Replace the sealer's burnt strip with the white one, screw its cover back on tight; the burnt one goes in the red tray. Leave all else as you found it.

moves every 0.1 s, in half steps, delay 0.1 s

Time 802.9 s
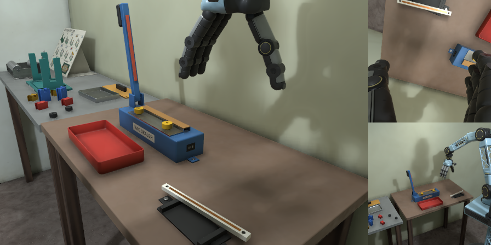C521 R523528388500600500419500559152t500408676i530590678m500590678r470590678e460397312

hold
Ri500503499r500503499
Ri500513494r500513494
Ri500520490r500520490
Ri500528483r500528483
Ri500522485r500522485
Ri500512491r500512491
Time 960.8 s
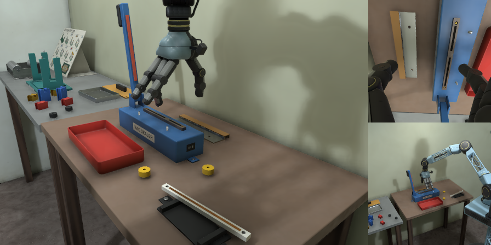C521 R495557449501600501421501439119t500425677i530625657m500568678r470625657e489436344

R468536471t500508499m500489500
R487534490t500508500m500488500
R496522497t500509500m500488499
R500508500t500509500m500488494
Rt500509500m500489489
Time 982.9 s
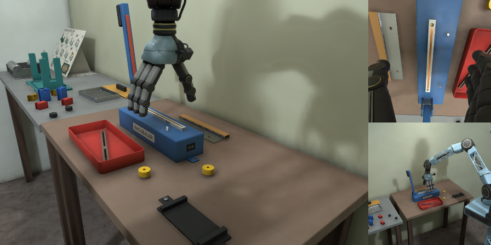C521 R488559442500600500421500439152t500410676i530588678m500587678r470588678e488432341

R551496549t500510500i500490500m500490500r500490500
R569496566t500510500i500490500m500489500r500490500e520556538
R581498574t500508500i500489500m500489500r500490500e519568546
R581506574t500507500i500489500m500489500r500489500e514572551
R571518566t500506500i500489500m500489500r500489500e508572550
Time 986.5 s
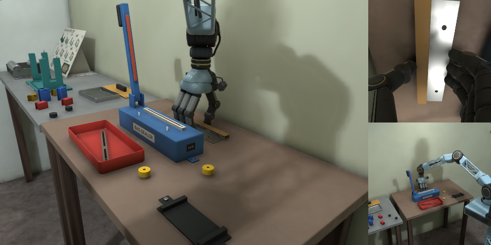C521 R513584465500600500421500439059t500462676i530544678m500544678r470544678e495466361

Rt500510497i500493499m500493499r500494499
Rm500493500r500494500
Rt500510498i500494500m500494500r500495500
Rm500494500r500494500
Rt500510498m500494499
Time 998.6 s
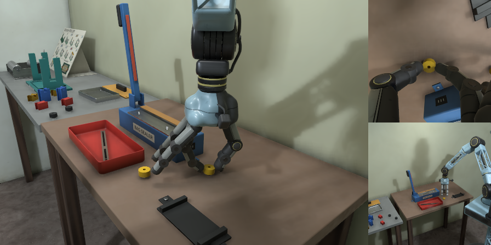C521 R515583396500600500401500487022t500475676i530620661m500520677r470618663e496428319

Rt500510497i500492506r500493505
Ri500492505r500494504
Ri500492505r500494504
Ri500492505r500494504
Ri500492505m500486495r500495503
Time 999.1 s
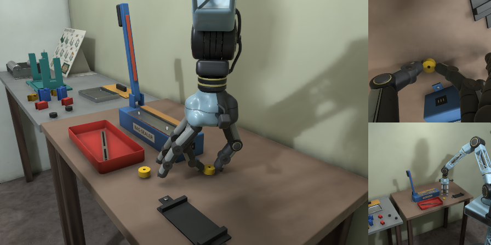C521 R515583396500600500401500487021t500475676i530608669m500520677r470608670e496428319

R500494500i500492505
R500482500i500492504r500498501
R500458500r500497501e491482478
R500432498
R493412507i500497501r500497501
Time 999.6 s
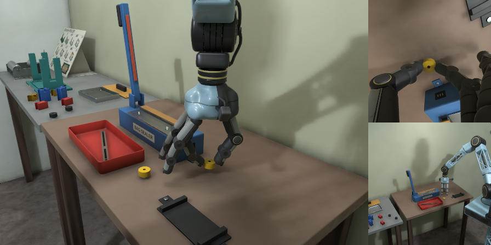C521 R515577396500600500401500487021t500475676i530597675m500520677r470602673e495426317

R480402521500502500500r500495502
R458420546498504500500
R438456573498508502500r500495502
R423488591500510502500
R418502596500510500500
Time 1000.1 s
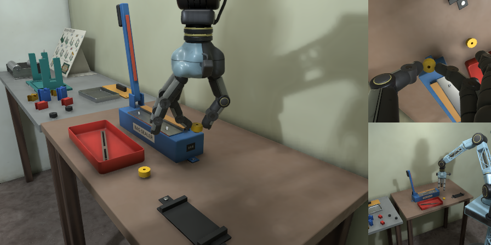C521 R506559406500600500400500491021t500475676i530594676m500520677r470596676e486417316

R424502585500508500500
R436506571500506500500
R460512548500504500500
R480516523
R495514505502502500500
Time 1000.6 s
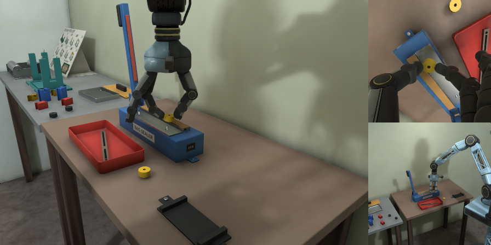C521 R490561424500600499400500497021t500475676i530594676m500520677r470595676e481420333

hold
R500500498
hold
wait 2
R498504500
R496510499
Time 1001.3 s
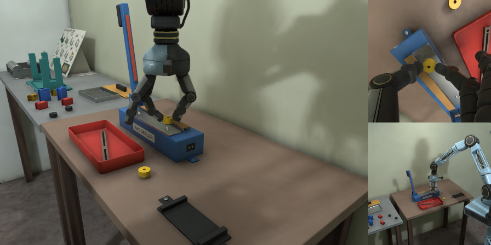C521 R490562424500600500400500498021t500475676i530594676m500520677r470595676e481420334

R496512499
R498510500500504500500
R500506500500522500500
R500506500500544500500e490496511
R498504500500556500500
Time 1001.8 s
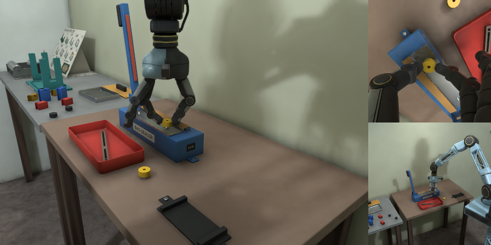C521 R490565424500600500400500503021t500475676i530594676m500520677r470595676e481421335

R498502500500556500500
R498502498500536500500
hold
R500502498500502502500
hold
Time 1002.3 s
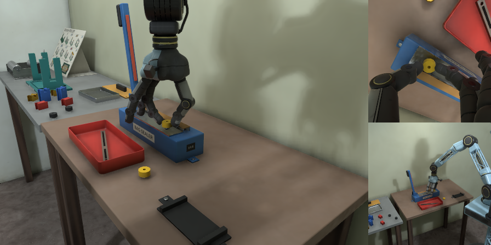C521 R490565425501600500408501538021t500476676i530594676m500520677r470595676e477419338

hold
R498502498500540500500t500512496m500482493
R498502498500580500500t500513496m500481493
R498500500500602500500
R498500498500604502500
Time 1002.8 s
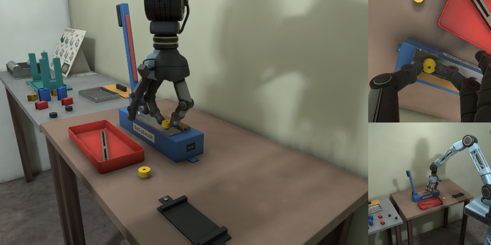C521 R490565424500600500416500554021t500476675i530594676m500520677r470595676e474418340

R498502498500606502500
R496500499500606500500
R496500499500604500500
R496502499500604500500
R496502499500604500500
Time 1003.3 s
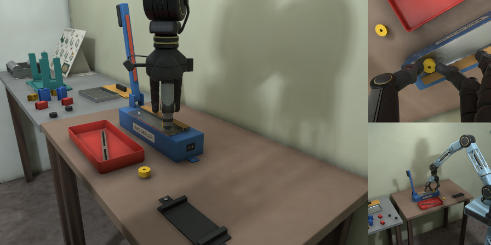C521 R490565424500600500500500600021t500477675i530594676m500521678r470595676e463414346

R496500499500604500500
R496500499500604500500
R496502499500604500500
R496502499500604500500
R496500501500604500500
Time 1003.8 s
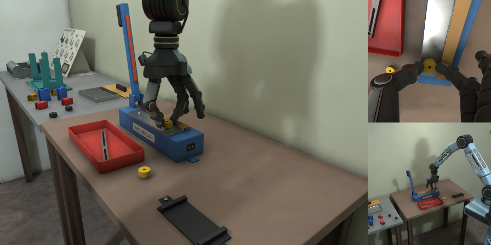C521 R490565424500600500579500561021t500477675i530594676m500521678r470595676e452413352

R496500501500604500500e464500521
R496500501500604500500
R498502500500606500500
R498502502500606500500t500510496m500478491
R498500502500604500500
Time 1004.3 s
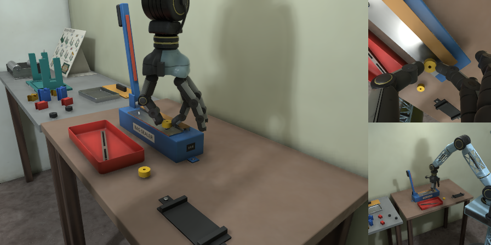C521 R490565424500600500597500475021t500477675i530594676m500522678r470595676e443413358

R498500500500604500500
R498502500500604500500
R498500502500598500500t500508497m500484494
R498498502500564500500t500503499m500494498
R498496502t500499500m500501500
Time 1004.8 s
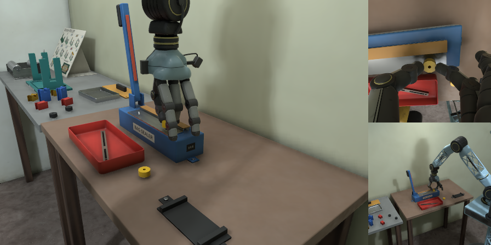C521 R490565424500600501540500408021t500477675i530594676m500521678r470595676e432414364

hold
Rt500499500m500501500
Rt500499500
Rt500497500m500502500
Rt500496500m500503500
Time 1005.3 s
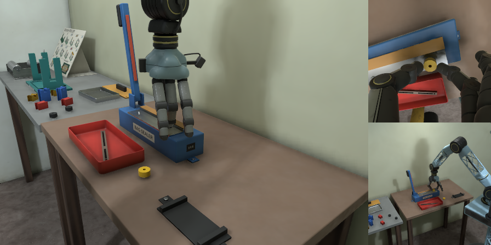C521 R490564424500600501530500405026t500475675i530594676m500524678r470595676e431415365

Rt500497500
Rt500498500i500509496r500508496
R500500498500478500500i500517491r500516491
R500500498500438500500t500499500i500517491r500517491
R502498498500406500500i500516489r500516490
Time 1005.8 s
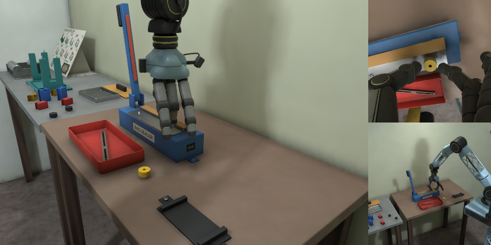C521 R490564424500600500540500408032t500472675i530606671m500527678r470605671e431414365

R502498500500392500500i500514489r500513491
R500498500500392500500i500511491r500511491
R500500500500392500500i500508494r500508493
R500500500500392500500
R500500500500392500500
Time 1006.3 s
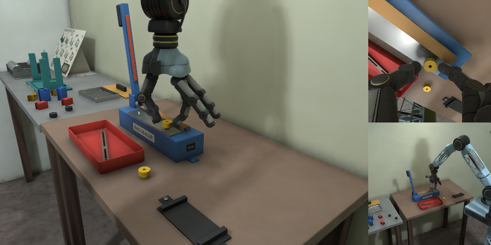C521 R490564424501600500597499478032t500471676i530624657m500527678r470623658e441413359

R500498500500392500500
R502498498500394500500
R502498498500394500500e549502469
R500500500500394502500
R500500500500392502500
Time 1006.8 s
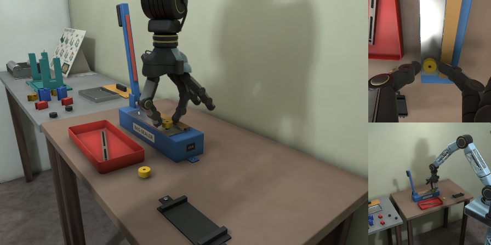C521 R490564424501600500575499566032t500471676i530624657m500527678r470624657e451412352

R500500500500392500500
R500500498502392500500
R500500498500394500500
R502500498500394500500
R502500502500394500500
